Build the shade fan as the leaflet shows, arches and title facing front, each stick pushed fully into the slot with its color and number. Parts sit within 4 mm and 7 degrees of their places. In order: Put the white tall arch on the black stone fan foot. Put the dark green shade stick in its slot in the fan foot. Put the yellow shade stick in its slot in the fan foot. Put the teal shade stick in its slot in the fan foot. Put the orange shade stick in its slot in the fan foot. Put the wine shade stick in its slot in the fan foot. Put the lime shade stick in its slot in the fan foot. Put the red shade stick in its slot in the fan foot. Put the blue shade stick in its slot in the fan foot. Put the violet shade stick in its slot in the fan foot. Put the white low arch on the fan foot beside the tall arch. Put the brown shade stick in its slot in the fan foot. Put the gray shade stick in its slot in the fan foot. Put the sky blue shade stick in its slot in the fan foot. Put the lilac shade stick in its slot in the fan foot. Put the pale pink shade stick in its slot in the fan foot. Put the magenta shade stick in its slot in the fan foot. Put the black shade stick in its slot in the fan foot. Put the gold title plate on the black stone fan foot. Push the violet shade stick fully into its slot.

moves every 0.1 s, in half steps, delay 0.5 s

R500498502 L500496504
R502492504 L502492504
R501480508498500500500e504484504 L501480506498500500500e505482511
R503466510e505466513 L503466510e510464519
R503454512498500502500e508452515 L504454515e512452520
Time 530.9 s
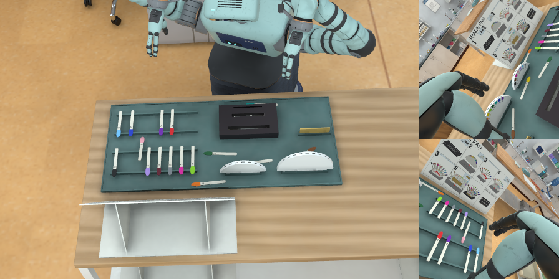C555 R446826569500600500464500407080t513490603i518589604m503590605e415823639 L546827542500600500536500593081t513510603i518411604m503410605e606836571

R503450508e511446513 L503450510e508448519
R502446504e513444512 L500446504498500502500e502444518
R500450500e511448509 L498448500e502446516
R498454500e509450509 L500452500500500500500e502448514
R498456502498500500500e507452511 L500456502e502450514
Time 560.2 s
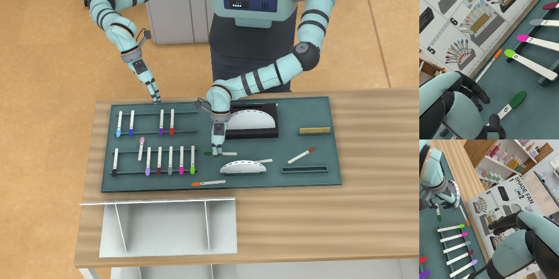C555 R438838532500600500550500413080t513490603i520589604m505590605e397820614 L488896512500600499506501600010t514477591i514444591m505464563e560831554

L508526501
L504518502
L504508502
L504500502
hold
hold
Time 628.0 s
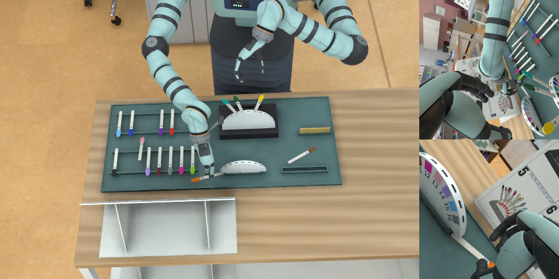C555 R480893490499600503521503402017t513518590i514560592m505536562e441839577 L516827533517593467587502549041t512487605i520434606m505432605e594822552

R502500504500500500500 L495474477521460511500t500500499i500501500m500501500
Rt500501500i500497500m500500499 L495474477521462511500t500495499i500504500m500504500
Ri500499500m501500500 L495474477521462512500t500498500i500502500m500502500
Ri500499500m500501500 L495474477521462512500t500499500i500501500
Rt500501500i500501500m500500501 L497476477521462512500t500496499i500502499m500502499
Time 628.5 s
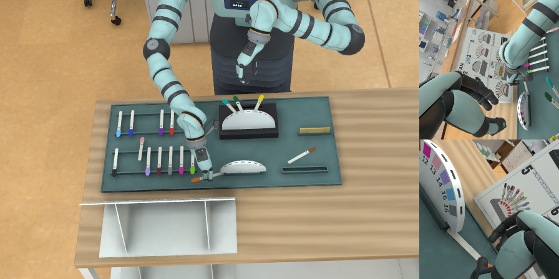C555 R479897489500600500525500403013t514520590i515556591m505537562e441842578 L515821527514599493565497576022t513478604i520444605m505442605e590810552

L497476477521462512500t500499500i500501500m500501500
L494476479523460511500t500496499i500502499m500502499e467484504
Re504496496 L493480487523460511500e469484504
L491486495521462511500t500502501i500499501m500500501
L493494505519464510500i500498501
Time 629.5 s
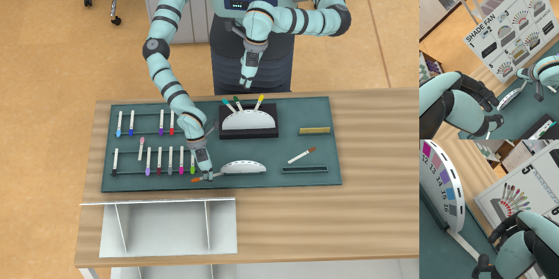C555 R479897489500600500525500403011t514523590i515556591m505536563e441842578 L510812518479591537498462593015t513475604i520447606m505446606e579795556

hold
hold
hold
L502496502
R500504504
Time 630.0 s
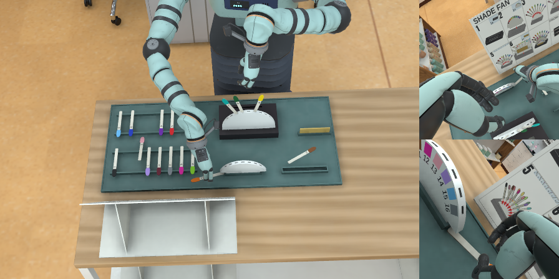C555 R479897489500600500525500403011t514523590i515556591m505536563e441842578 L509811518470586540488455588016t513475605i520447605m505446606e578793556

R500518504
R502524504
R502520504
R500514504
hold
hold
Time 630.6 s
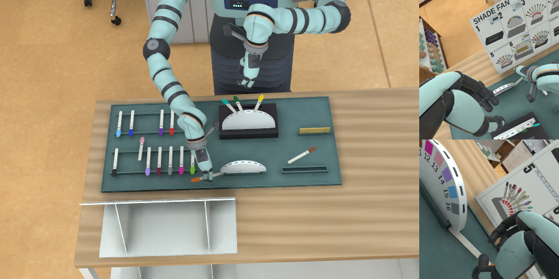C555 R479899489500600500525500403011t514523590i515556591m505536563e442843578 L509811518470587540488455588016t513475605i520447605m505446606e578793556

hold
R502500504t501502500i500498501
R504500504t500505500i500496501
hold
Ri500496500
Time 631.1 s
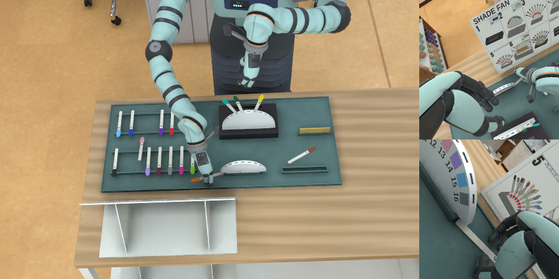C555 R479902489500600500525500403010t514523590i515556591m505536563e443845578 L509811518470587540488455588016t513475605i520447605m505446606e578793556

Rt500502500i500495500
hold
Rt500496500i500496500
Ri500496500
hold
Ri500496501
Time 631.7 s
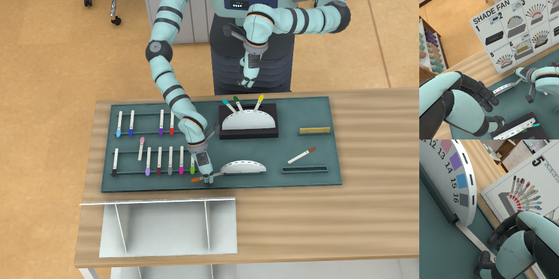C555 R479902489500600500524500403003t514528590i515552591m505536563e443845578 L509811518470587540488455588016t513475605i520447605m505446606e578793556

Ri500496501
hold
Ri500495500
Ri500497500
Rt500503500i500498499m500500499
Rt501504499i501498499m500500497
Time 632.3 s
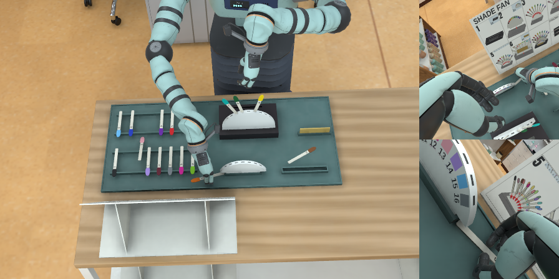C555 R479902489500600500524500403005t514524590i515547592m505536563e443845578 L509811518470587540488455588016t513475605i520447605m505446606e578793556

R499500506
Ri500498499m500500497
R502498504t500503499i500497499m500500497
hold
Rm500500497
hold
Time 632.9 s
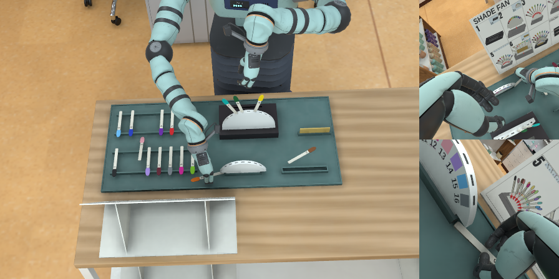C555 R479902489500600500524500403002t515526590i516545591m505536560e443845578 L509811518470587540488455588016t513475605i520447605m505446606e578793556

hold
R495492505
R493484507
R491480507
R491478507
R493478507
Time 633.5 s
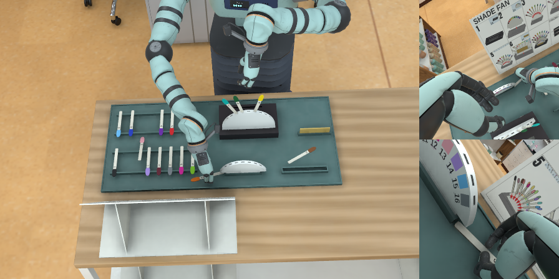C555 R479902489500600500525500403002t515526590i516545591m505537556e443845578 L509811518470587540488455588016t513475605i520447605m505446606e578793556

R493478505
R491480505
R491480507
R491478507500498500500
R491474507498496502500
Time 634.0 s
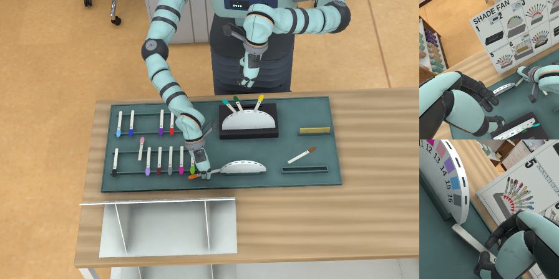C555 R477898490500600500525500403001t515526590i516545592m505536556e439843579 L509811518470587540488455588016t513475605i520447605m505446606e578793556

R493458505491488505500
R497438506483482506500
R511418505477474509500
R525402507472468513500e477462505
R539394513468466512500
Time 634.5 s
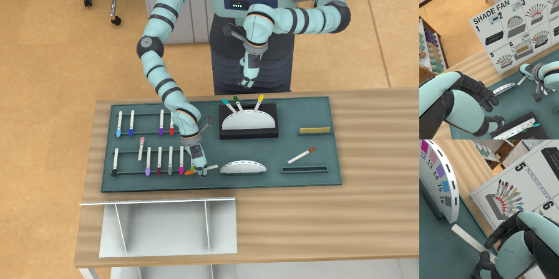C555 R474892491499600498527499404001t515526590i516545591m505536556e435840580 L509811518470587540488455588016t513475605i520447605m505446606e578793556

R552394522466466512500
R560400535464466512500
R563408548463466510500
R563418562463466508500
R564426574463466506500
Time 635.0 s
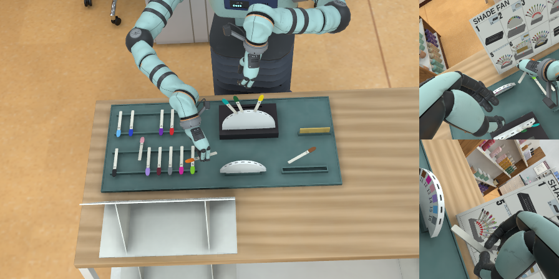C555 R479870491493596474551481416001t515526590i516545591m505536556e427832582 L509811518470587540488455588016t513475605i520447605m505446606e578793556

R561434584463466506500
R558442587465466504500
R553446581468468500500
R546448572470472498500
R534456552478478499500
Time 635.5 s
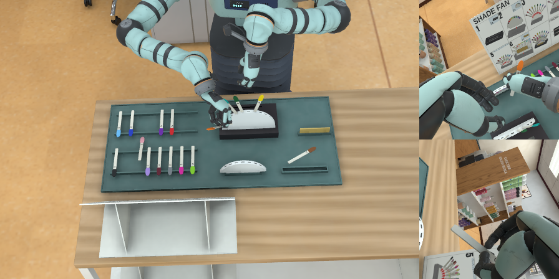C555 R497843507499578437578461451001t515526590i516545592m505536556e420827586 L509811518470587540488455588016t513475605i520447605m505446606e578793556

R524466533486482500500
R514480518492490499500
R505492507i501496498
hold
hold
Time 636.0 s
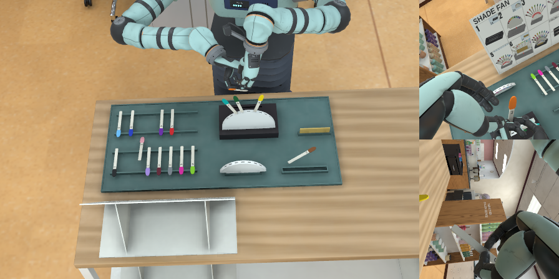C555 R509830524516559421587453482001t515526590i516545592m505536556e416828590 L509811518470587540488455588016t513475605i520447605m505446606e578793556

L501508508502496504500
L499518512503490506500
L497522512502492504500
L494522513502496502500
L492520513
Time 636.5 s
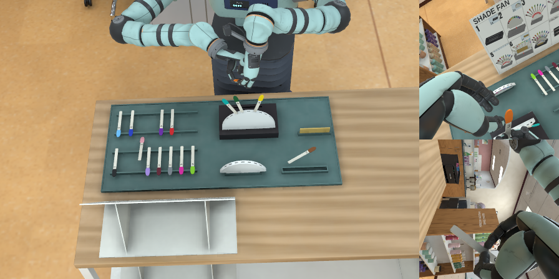C555 R511827526519556420587452488001t515526590i516545592m505536556e415828590 L509811518470586540488455588016t513475605i520447605m505446606e578793556

L492518513
L495510509
hold
hold
hold
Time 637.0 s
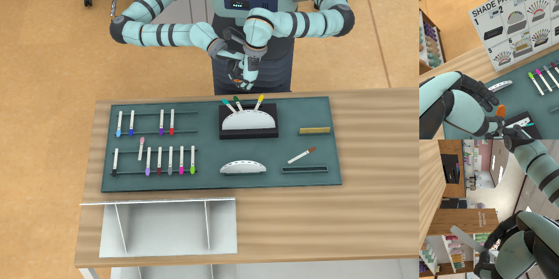C555 R511827526519556420587452488001t515526590i516545592m505536556e415828590 L507818521465585540485453587016t513475605i520447605m505446606e581797555

L504498500
L504496498
hold
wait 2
Lt500495499i499503499m499503499
hold
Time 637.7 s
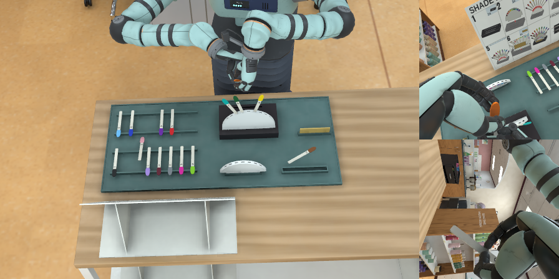C555 R511827526519556420587452488001t515526590i516545592m505536556e415828590 L506819521465585540485453587016t513475605i520447605m505446606e582797555

Rt500502499 Lt500495499i499503499m499503499
Lt500496499i499503499m499503499
Lt501496500i499503499m499503499
Lt501496500i499503499m499503499
Lt501496500i500503499m500503499
Lt501495499i500503499m500503499
Lt501494498i500503499m500503498
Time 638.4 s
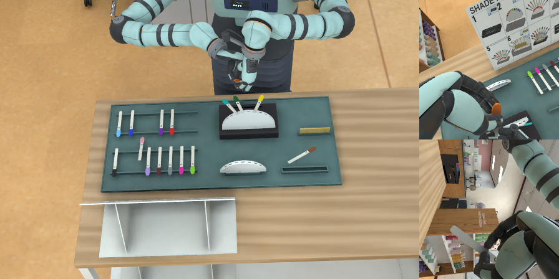C555 R511827526519556420587452488001t515526590i516545592m505536556e415828590 L506819521465585540485453587009t513471604i519450604m504449605e582797555

Lt501493498m500503499
Li499503499m500503499
Lt500495498m501503498
Rt500502500i500497498
Rt500501500i500499500
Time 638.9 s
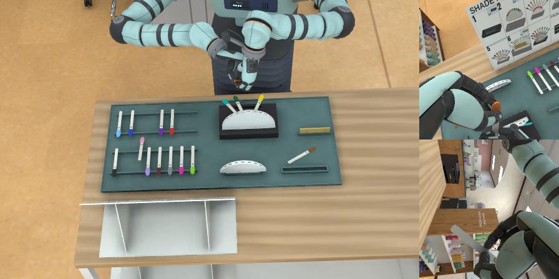C555 R511827526519556420587452488001t515526590i516544592m505536556e415828590 L506819521465585540485453587000t514466604i518453603m503453603e582797555

Rt500499500i500501500
Ri500502500
Rt500498500i500503500
Rt500497500i500503500
Rt500494500i500507500m500500501
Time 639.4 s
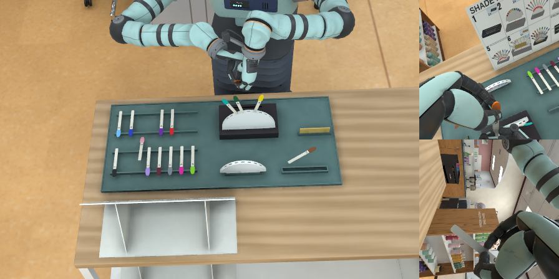C555 R511827526519556420587452488002t514526591i516544591m505536556e415828590 L506819521465585540485453587000t514465603i517453603m504455602e582797555

Rt500496500i499509500m500500503
Rt500499500m500500505
Rt500502500i499504500
R502496504m500500503
R498488514m500500502
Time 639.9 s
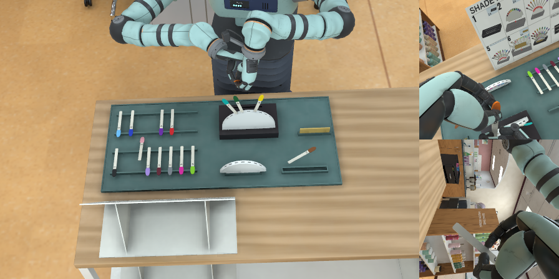C555 R511827526519556420587452488006t514524591i516547591m505536556e415828590 L506819521465585540485453587000t514465603i517453603m504455602e582797555

R495480524
R493474529500504498500
R491468527501512494500 L504500502500498502500
R486450518503522490500 L512508499497492508500
R477432509508532485500 L523518491496486516500
